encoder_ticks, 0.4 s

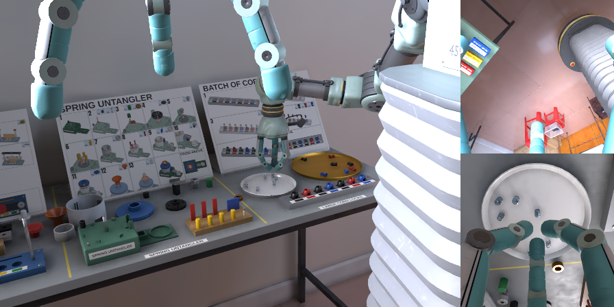R joints -15 45 30 92 88 -121 -47, 258 -599 70, 0 0 -100, 35 94 0, 12, tips 0 -14 147, 12 6 147, -12 7 147. L joints 123 37 -109 80 -105 118 -90, 538 260 497, 0 0 -100, 0 -100 0, 142, tips 0 82 147, 71 -41 147, -71 -41 147. Torso joints 470. Base. Camera 536 581 553, -12 -93 -34, -99 15 -5
1872,2559,2392,3096,3053,675,1508,12,0,-14,147,12,6,147,-12,7,147,3442,2472,806,2958,851,3393,1021,142,0,82,147,71,-41,147,-71,-41,147,470,0,0,2048

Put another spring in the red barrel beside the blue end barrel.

1890,2529,2378,3055,2987,725,1448,12,0,-13,147,12,7,146,-12,7,147,3442,2472,806,2958,851,3393,1021,142,0,82,147,71,-41,147,-71,-41,147,470,0,0,2048
